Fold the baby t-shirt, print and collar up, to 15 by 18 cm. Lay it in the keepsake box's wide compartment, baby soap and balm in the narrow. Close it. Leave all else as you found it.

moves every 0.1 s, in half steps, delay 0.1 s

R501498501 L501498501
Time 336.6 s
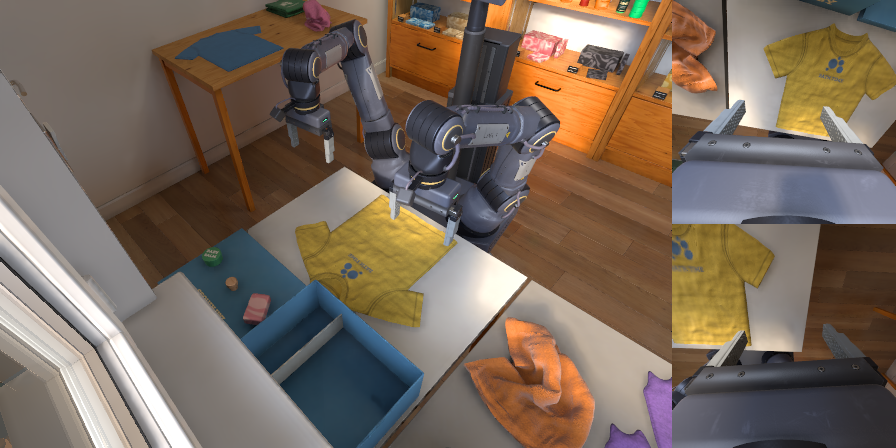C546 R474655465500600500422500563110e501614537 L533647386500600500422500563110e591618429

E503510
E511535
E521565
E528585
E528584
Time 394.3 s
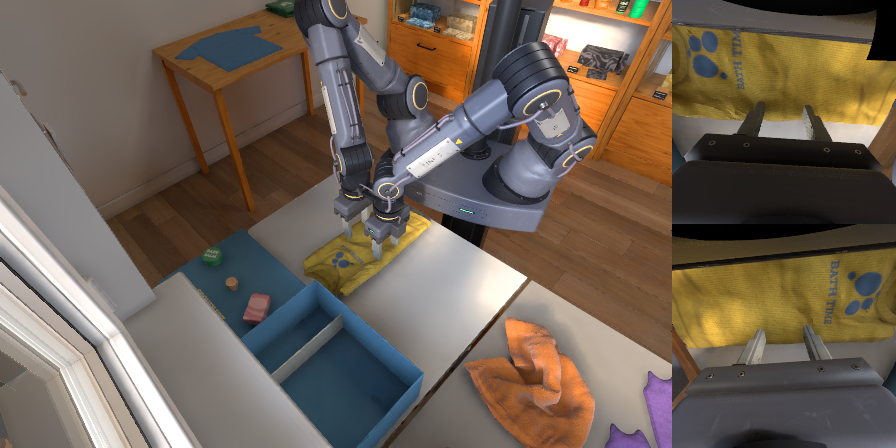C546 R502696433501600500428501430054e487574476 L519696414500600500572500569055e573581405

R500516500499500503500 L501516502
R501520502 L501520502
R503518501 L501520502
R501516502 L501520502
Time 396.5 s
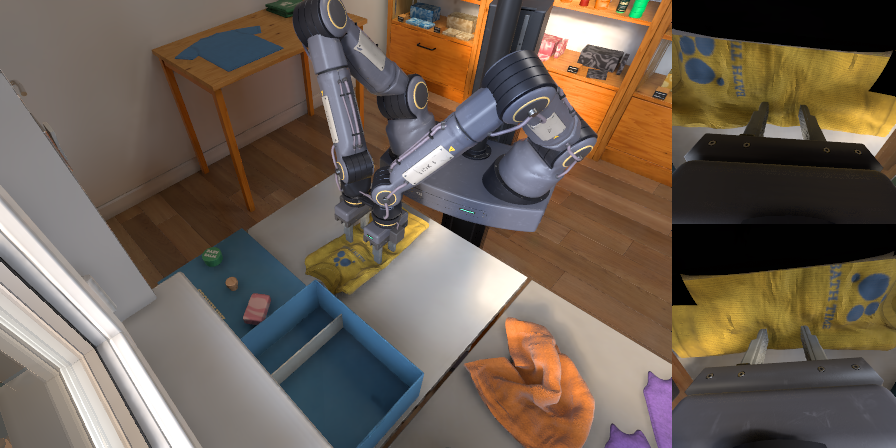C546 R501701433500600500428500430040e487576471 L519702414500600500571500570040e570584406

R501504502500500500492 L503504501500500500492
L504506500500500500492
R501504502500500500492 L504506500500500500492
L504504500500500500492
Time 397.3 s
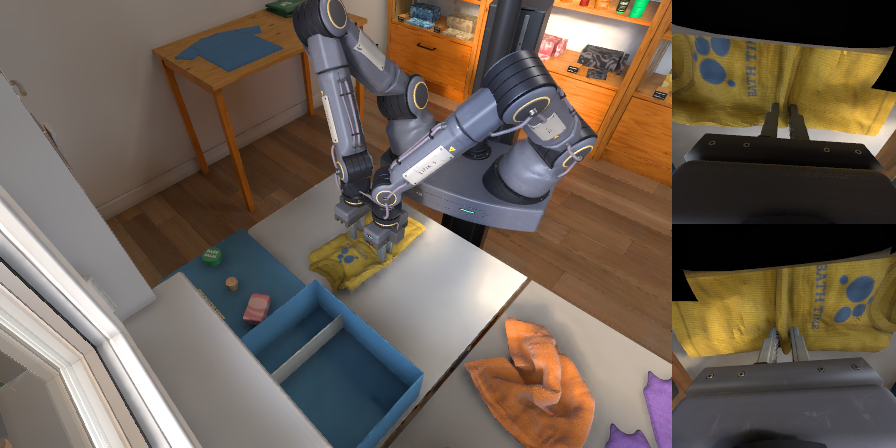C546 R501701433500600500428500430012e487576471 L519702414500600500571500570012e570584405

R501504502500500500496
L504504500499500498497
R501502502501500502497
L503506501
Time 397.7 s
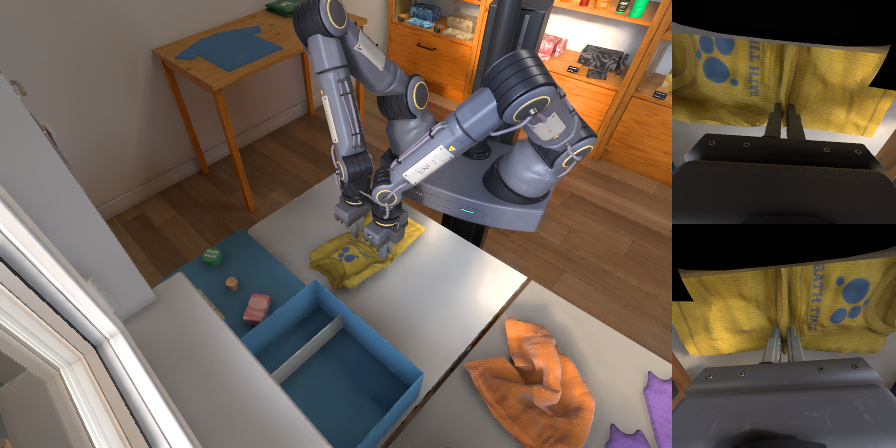C546 R501701433500600500428500430007e487576471 L519701414500600499571500570007e570584406

R501504502500500500500
L504506500500502500497
R501504502500500500497
hold
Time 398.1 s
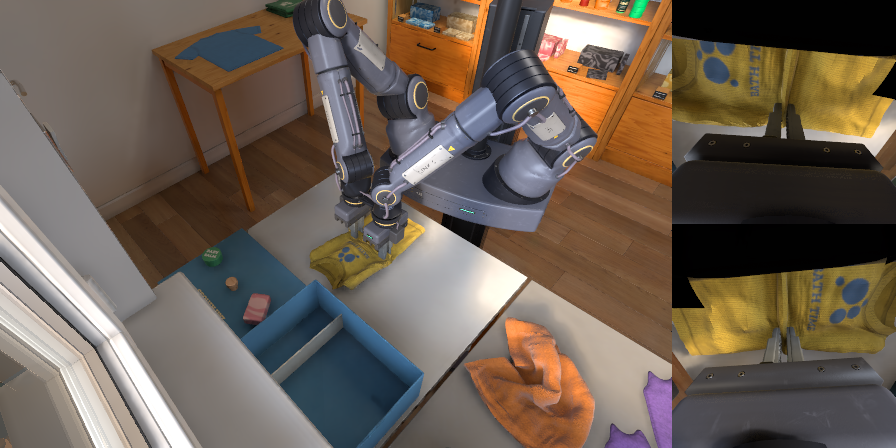C546 R501701433500600500428499430007e487576471 L519701414500600499572500570006e570584406

hold
L506504501
hold
L503506501
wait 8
R501496502 L506498501
R501488502 L506488501
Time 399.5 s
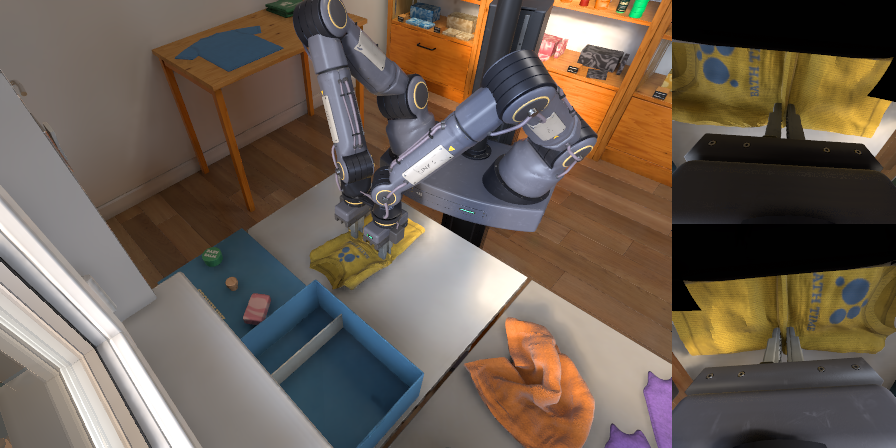C546 R501701432499600500428499430007e487576471 L519701414500600499572500569006e570584406

R502480503 L503480501
R502474503 L503474501
R503468501 L503470501
R502468499 L503468501
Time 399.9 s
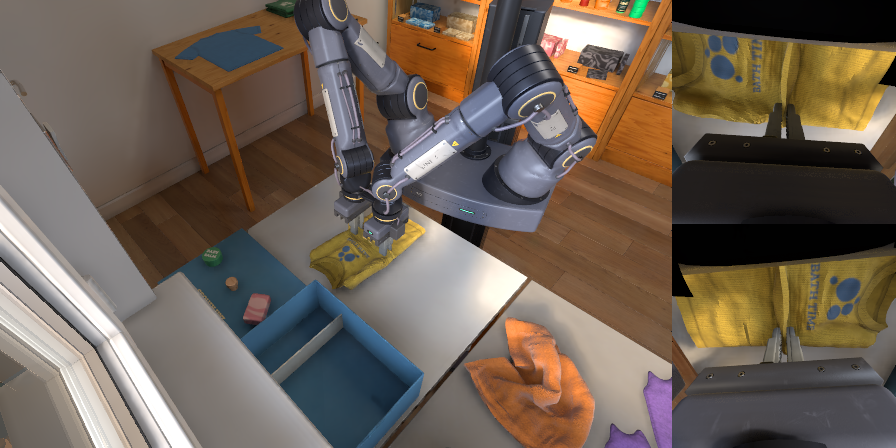C546 R501697433499600500428499430007e488574474 L519697414500600499572500569006e572582406

R502464499 L502464499500498500500
R501462502 L502462499
R501460502502500499500 L501460502
R500458500 L503458501
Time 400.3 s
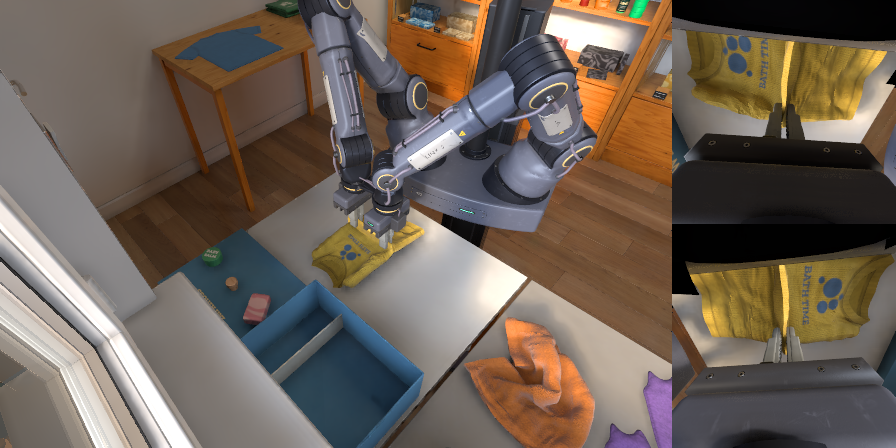C546 R501689433499600500428499430007e489571480 L519690414500600500571500570006e576578406

R502458499 L503456501502500499500
R503456501 L502456499
R503456501 L502456499
R501454502 L503454501
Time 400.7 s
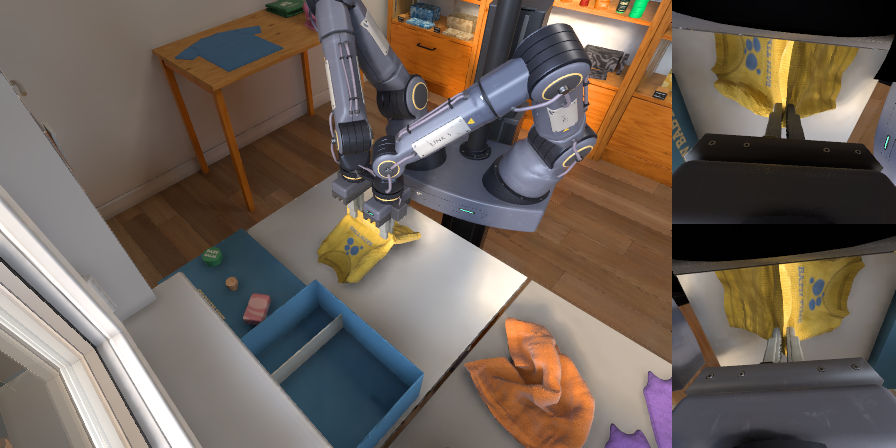C546 R501680433500600500428500430007e492567487 L519681414501600500571499570006e580575407

R500452500 L503452501
R501452502500502500500 L503452501
R503456501 L502454499
R502456499 L502454499
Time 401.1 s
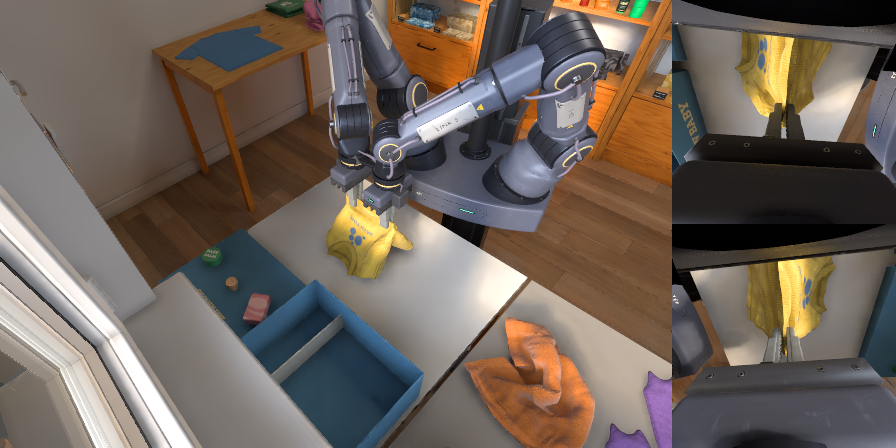C546 R501671433500600500428500431007e496564493 L519671413501600500571499570006e585572408

R502456499 L502456499
R503456498 L503458498
R502460496 L503460498499500503500
R502462496498500501500 L502462496498500504500
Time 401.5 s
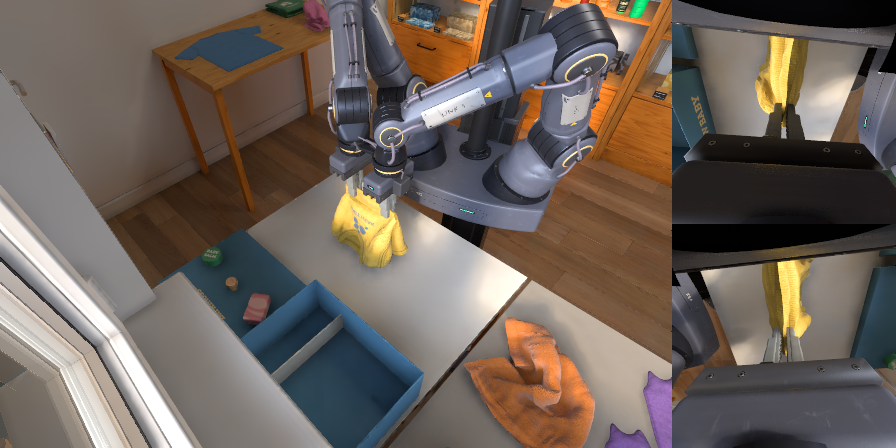C546 R501662432500600500428500431007e499562498 L519662413501600500571499570006e589569409

R503464493497500502500 L503464493
R503468491496500505500 L503468491497500502500
R502472489 L504472488497500502500
R502474489498500504500 L504474488497500502500
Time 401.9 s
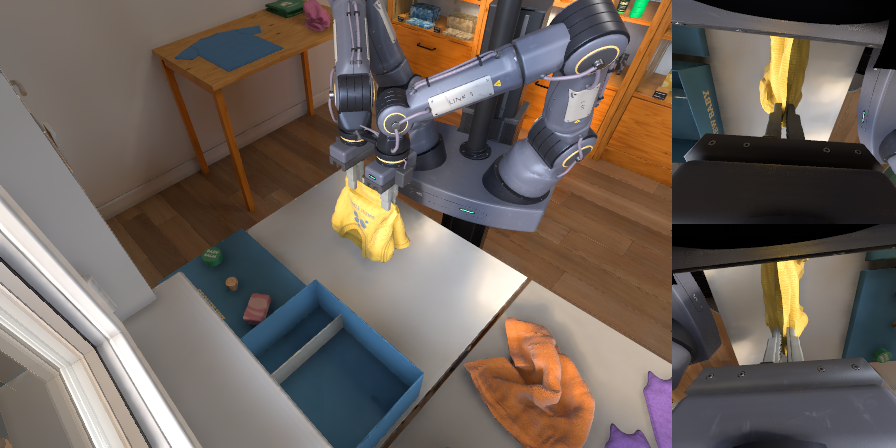C546 R501655430498600498428497431007e501561501 L519655411498600499571502570006e592567410

R503478491 L502478489498500504500
R503480491497500502500 L503482491
L504488495498500501500
R502496499
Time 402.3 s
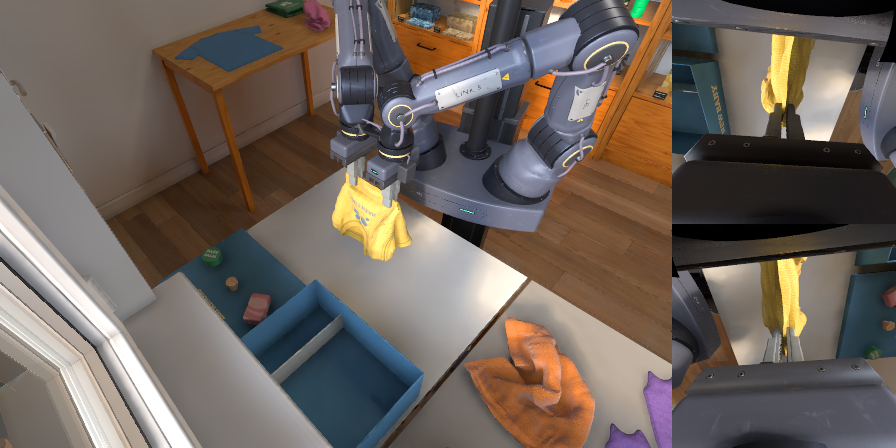C546 R502651428497600497428495431007e502561502 L519651409497600497571504570006e595566410

hold
hold
hold
hold
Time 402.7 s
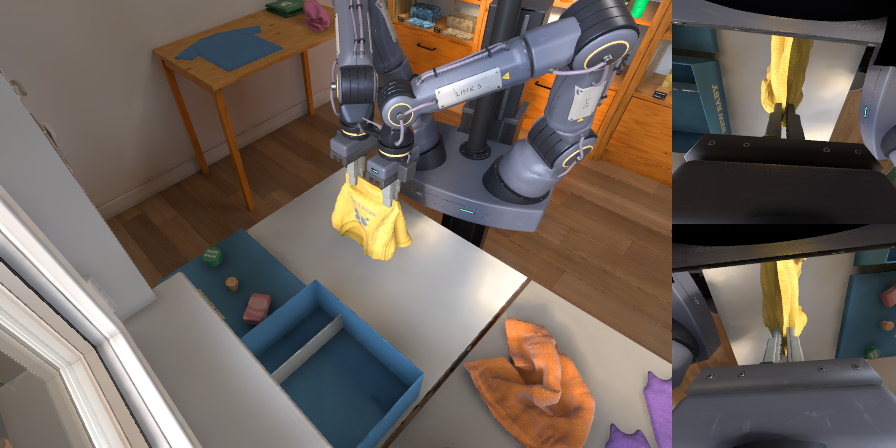C546 R502651428497600497428495431007e502561502 L520651409497600497571504570006e595566411

hold
L503500501
hold
hold
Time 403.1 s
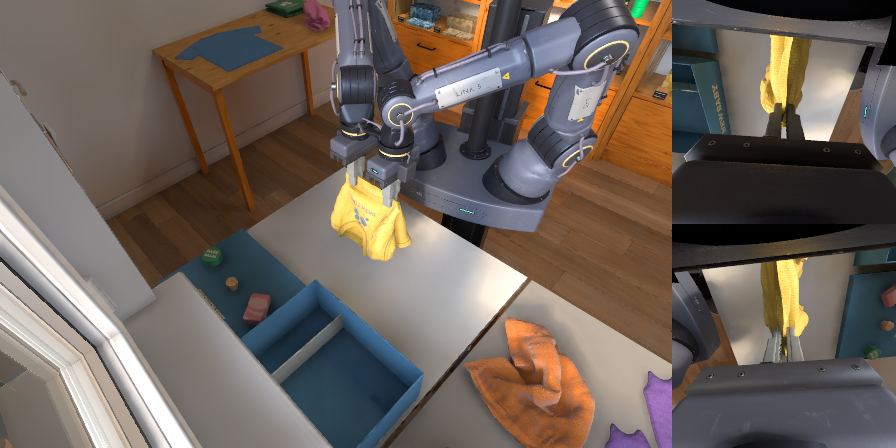C546 R502651428497600497428495431007e502561502 L520651409497600497571504570006e595566411

hold
hold
hold
hold
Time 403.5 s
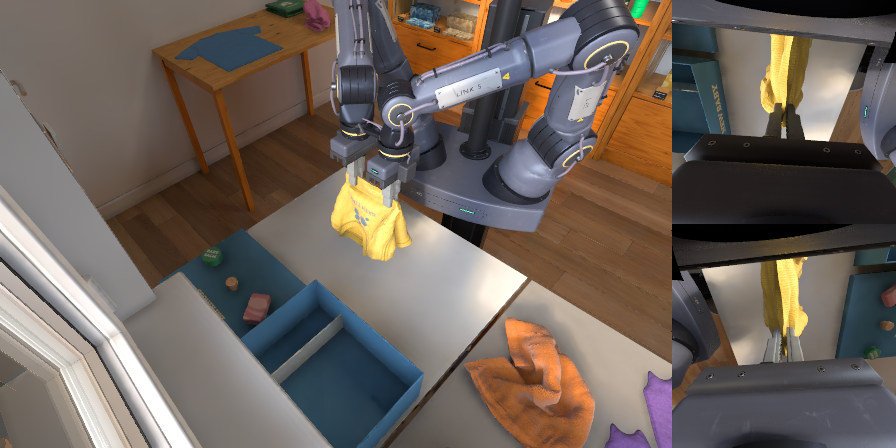C546 R502651428497600497428495431007e502561502 L520651409497600497571504570006e595566411

R501498502497500499500 L501500502502500503500
R501498502495498496500 L501498502504500507500
R503498501493498493500 L501498502505500508500
R504498500490500492500 L501496502508500509500
R503498501489500490500 L501498502509500511500
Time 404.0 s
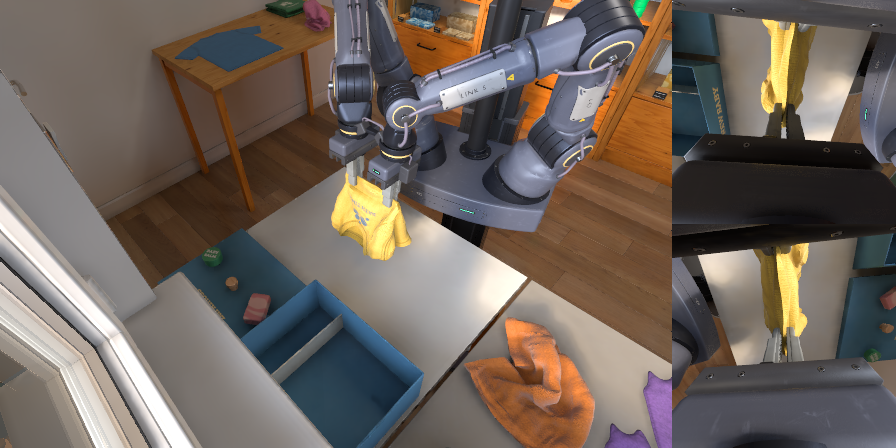C546 R502650428500600493428495430007e503561503 L519651409493600500571505570006e597565410

R503498501488498489500 L501498502510502512500
R503496501488498489500 L502498503510502512500
R504496500489498490500 L501496502512500511500
R503498501489500490500 L501496502512500511500
